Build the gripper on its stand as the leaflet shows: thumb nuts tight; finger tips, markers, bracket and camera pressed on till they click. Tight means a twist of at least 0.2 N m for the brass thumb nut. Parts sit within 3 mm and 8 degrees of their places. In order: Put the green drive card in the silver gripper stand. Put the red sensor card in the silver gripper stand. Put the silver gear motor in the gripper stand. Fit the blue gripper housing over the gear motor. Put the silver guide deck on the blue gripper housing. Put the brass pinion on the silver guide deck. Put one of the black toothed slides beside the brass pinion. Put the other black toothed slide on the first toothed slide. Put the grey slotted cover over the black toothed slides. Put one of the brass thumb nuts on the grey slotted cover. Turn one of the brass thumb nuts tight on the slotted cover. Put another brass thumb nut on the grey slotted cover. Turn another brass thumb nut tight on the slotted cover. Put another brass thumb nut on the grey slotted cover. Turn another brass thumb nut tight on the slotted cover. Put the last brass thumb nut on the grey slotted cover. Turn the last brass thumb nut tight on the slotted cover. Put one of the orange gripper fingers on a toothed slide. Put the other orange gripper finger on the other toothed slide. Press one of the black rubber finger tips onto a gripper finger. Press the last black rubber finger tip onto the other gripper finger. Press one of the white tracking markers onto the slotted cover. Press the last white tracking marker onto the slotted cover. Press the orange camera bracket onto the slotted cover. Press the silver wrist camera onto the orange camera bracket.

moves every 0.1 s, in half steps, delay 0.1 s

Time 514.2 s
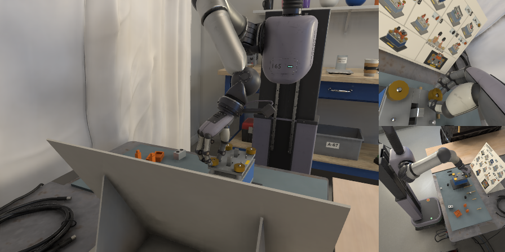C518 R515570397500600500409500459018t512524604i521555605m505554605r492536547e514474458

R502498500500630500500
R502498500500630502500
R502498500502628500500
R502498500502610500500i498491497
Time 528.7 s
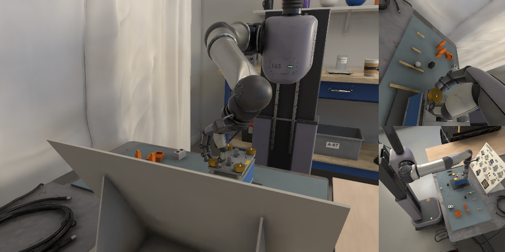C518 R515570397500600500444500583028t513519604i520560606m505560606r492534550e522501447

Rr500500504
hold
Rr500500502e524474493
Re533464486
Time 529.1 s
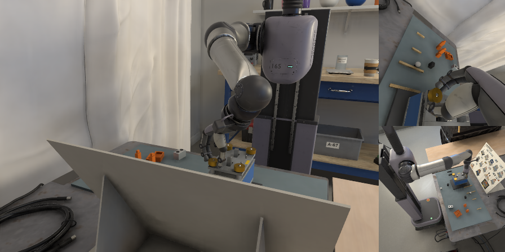C518 R515570397500600500444500583028t513519604i520560605m505560606r492534554e522501447

R500494500500498500500i500499500e533462490
R502486500500480500500e515458499
R500478500500456500500e501444506
R502474502500424500500e488422518
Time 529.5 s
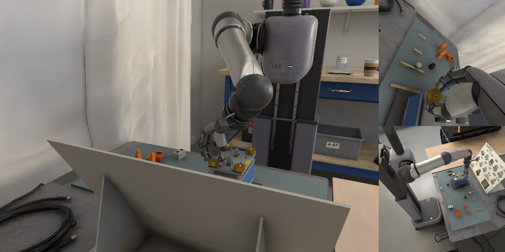C518 R515569397500600500439500579028t513519604i520559605m505560606r492534555e527495446

R502472502500396500500e478408530
R504478503500378500500
R502486502500370500500
R503494505500370500500
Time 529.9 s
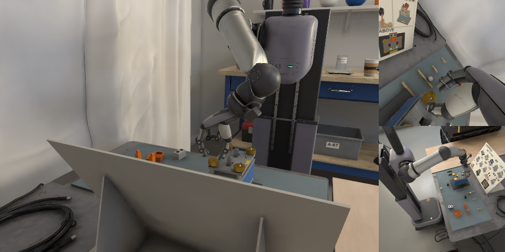C518 R515565397500600500404500528028t513519604i520559605m505560606r492534555e524480450

R503498505500370498500
R503498505502370498500
R504498503500370500500
R504498503500370500500
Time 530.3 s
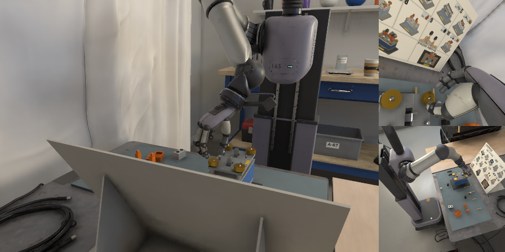C518 R515565397500600500413500451028t513519604i520559605m505560606r492534555e517469459

R504500503500370498500
R502500502500370498500
R500500502500370500500
R500498500498370500500
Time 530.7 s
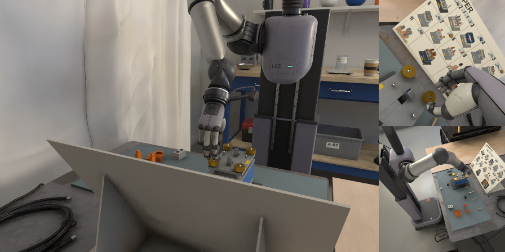C518 R515565398500600501475501403028t513519604i520559605m505560606r492534555e508466468

R500498500498370500500
R500506500500368500500
R500516502502372500500e506552458
R500526502502390500500e507562456
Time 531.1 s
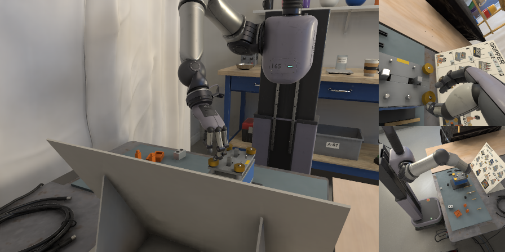C518 R515566397499600499552500414028t513519604i520559605m505560606r492534555e507467468

R502526502502414498500
R502518502500446498500
hold
hold
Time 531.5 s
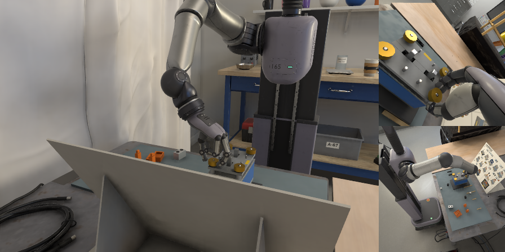C518 R515570397500600500586500449028t513519604i520559605m505560606r492534555e508477461

hold
R504498501
Rt500503500i500498500m500496499
Rt500505500i500496500m500494499
hold
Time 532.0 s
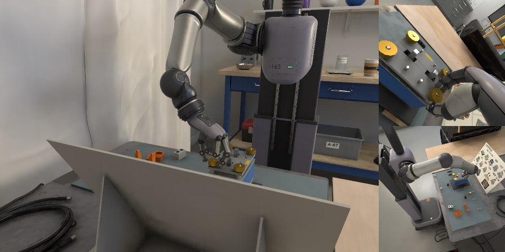C518 R515570398500600500587500450026t513520604i520558605m505558605r492534555e507478461

Rt500505500i500496500m501500500
Rt499499500i500496500m500501500
Rt500502499i499500500m500498499
Rt500507498i499498499m500495498r500500499
Rt500508498m500495499r500500497
R502498500500502500500t500509498i500496499m500495499
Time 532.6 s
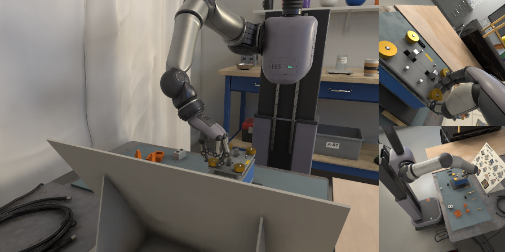C518 R515570398500600500587500450020t513524604i520556605m505556605r492534555e507478461

R502498500500520500500t500510498i500495499m500495499
R502498500500544500500t501511497m500494498r500500498
R502498500500578500500i499495499r500500498
R502498500500604500500m499493498r500500498
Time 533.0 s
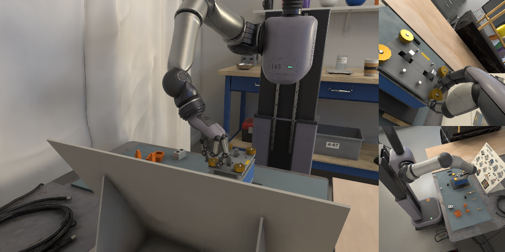C518 R515570398500600500577500437019t513524604i520555605m506556605r492534552e507477462

R502498500500622500500t501512497i499495499r500500498
R502498500500628502500t501514496i499494499m499493498r500500498
R502500500502632502500t501516495i499494498m500492497r500501498e470506527
R502500502502632500500t501517494i499494498
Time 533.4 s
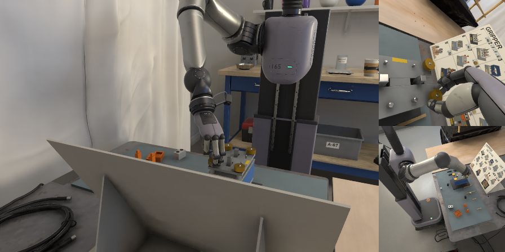C518 R515570397501600499515499401018t513524604i520554605m505555605r492534549e504471468

R502498502502630500500r500501499
R502498502500630502500r500501499
R502498500500630502500
R502498500500632502500
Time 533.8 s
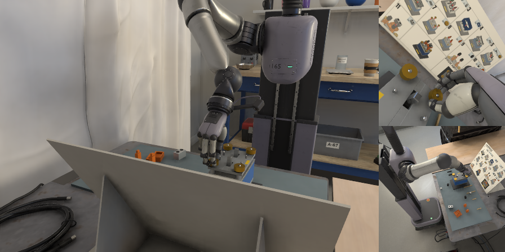C518 R515570397501600500440501420018t513525604i520554605m506556605r492535548e503474467

R500498500502632502500t502516495i499493498r499501499
R502498502502630502500
R502498502502630502500
R502498502500630500500
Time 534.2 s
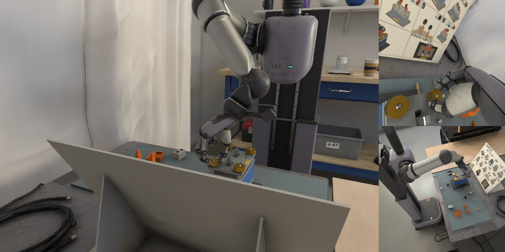C518 R515570397500600500401500488018t513524604i520554605m506555605r491536547e513479456

R502498502500630500500
R502498502500628500500
R504498503502610500500
R504498503500586500500t502513496i499495498m499493497
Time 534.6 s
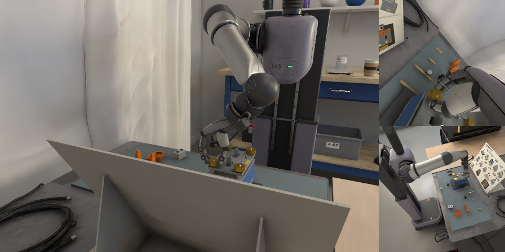C518 R515570397500600500421500562018t513524604i520554605m506555605r491536547e521490449

R504498503500552500500t500505499i499498499m500497499
Rt500499500i500501500m500501500
Rt499498500i500502500m500502500
Rt499497500i500503500m500504500
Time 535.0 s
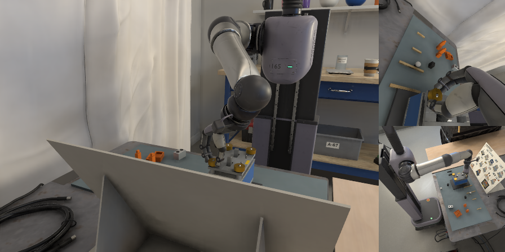C518 R515570397500600500444500583020t514523604i520555605m506556605r491536547e525498446

Rt499497500i500503500
hold
hold
R500498500500498500500r500499504
R500490500500480500500
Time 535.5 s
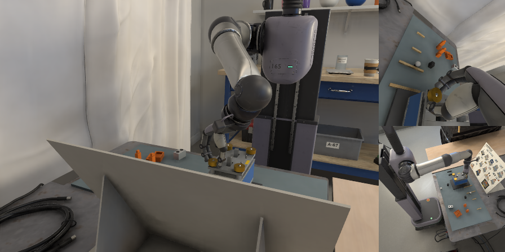C518 R515570397500600500444500583027t513520604i521559605m506560605r491536547e525498446

R502480500500456500500r501499504
R502472502500424502500i499501500r501499504
R502470502500396502500r500499504
R502478502500378500500r500499504
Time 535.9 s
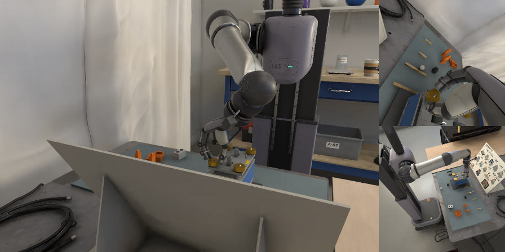C518 R515568397500600500427500568027t513520604i520559605m506560605r492535551e523492448

R502488502500370498500
R503494505500370498500
R503498505500370500500
R503498505500370500500
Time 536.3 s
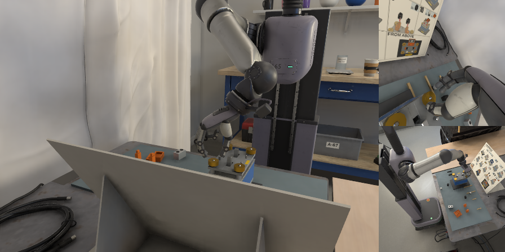C518 R515565397500600500400500498028t513520604i520560605m506560605r492534555e515479455

R504498503500370500500
R504498503500370498500
R504498503500370500500
R502500502500370500500e456490554
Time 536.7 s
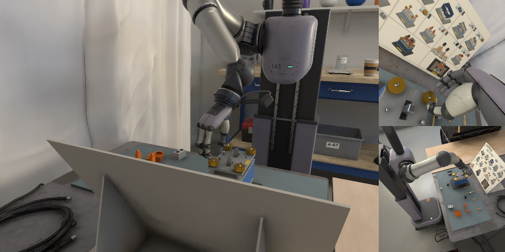C518 R515565397500600500431500427028t513520604i520560605m506560605r492534555e505472466

R502502502500370498500
R500500498498376500500
R499494494496384499500e577460453
R499496494496386499500
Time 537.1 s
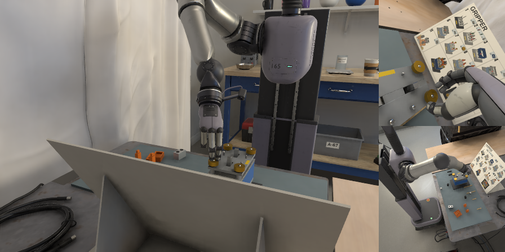C518 R515566398500600501504501400028t513520604i520560605m506560605r492534555e503468471

R500508500500380500500
R499520506502386500500
R499526506504404501500
R501522504502434498500
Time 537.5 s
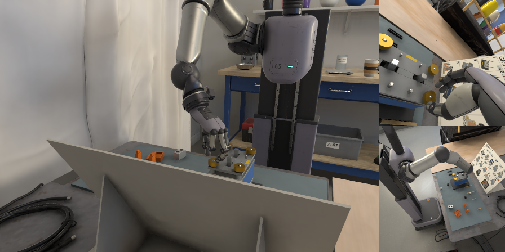C518 R515567397500600499568500427028t513520604i520560605m506560605r492534555e511470462

R504512503502464498500
hold
R504500501
hold
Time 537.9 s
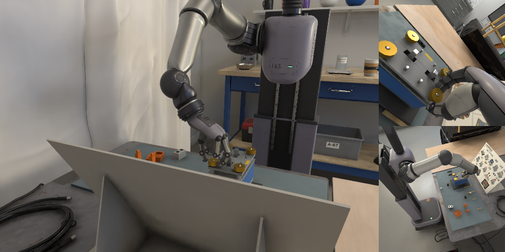C518 R515570398500600500587500450028t513520604i520560605m506560605r492534555e512477458

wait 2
Rt500504500i500497500m500496500
Rt500505500i500496500m500495500
Rm500495500
Rt500504500i500496500m499500500
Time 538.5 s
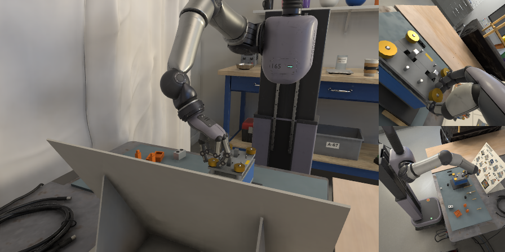C518 R515570398500600500587500450023t513522604i520558605m506558606r492534555e512477458

Rt500502499i500499500m499498499
Rt500509497i500497499m499495498r500500499
Rt501514495i499494498m500491497r500500497
Rt501511497i499495499m500494498
R502498500500504500500m500494498
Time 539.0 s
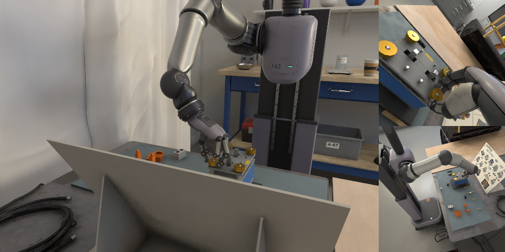C518 R515570397500600500587500450019t513525604i520556605m505556605r492534554e512477458

R502498500500522500500r500500498e503486505
R502498500500546502500r500500498
R502498500500580502500r500500498
R504498501498606502500
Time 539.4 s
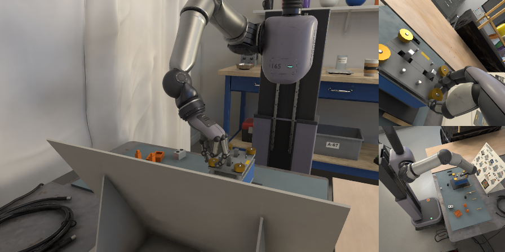C518 R515570397500600500577500436019t513524604i520556605m505555605r492534551e512475459

R504498501498620500500t501511497i500495498r500500498
R505500503502622500500t501514496i499494498m500495498
R505500503504624499500t502516495i499493498m500495498r500501498e416546560
R504498503502626500500i499494498
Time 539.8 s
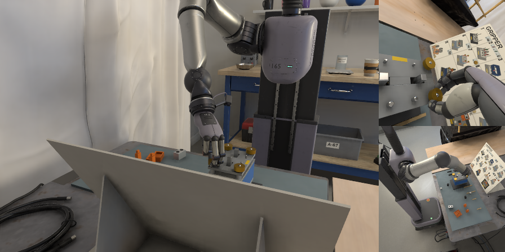C518 R515570397500600500516500401018t511524604i520555605m505554605r492534549e505471468

R502496500500630502500m500493498r500501499
R502496500498632502500t504514496i499493498r500501499
R504496499498632502500
R502498498498630502500
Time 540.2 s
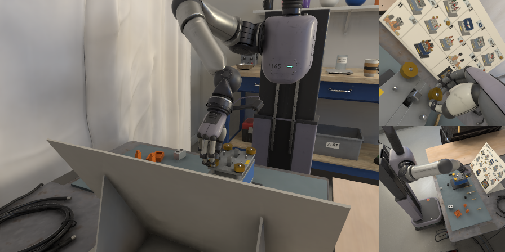C518 R515570398501600501441501419018t512525604i520556605m505555605r492535548e499478469

R502498498498630502500
R502498498500632502500
R502498498500632502500
R502498498500632502500
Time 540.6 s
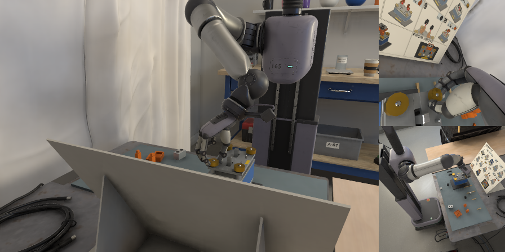C518 R515570397501600500401501485018t512524604i520555605m505554605r492536547e509483458

R502498498500632502500
R502498498500630500500
R502498500500612500500
R502498500500590500500t503513496i499494498m500495498r500501499
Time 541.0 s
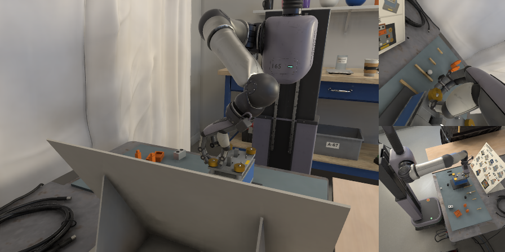C518 R515570397500600500420500560018t512525604i520555605m505554605r492536547e518493450

R502498500500556502500t501506499i500497499m500498499
Rt500499500i500501500m500501500r500499500
R500496502500508500500t500498500i500502500m500502500r500499501
Rt500497500i500503500m500503500
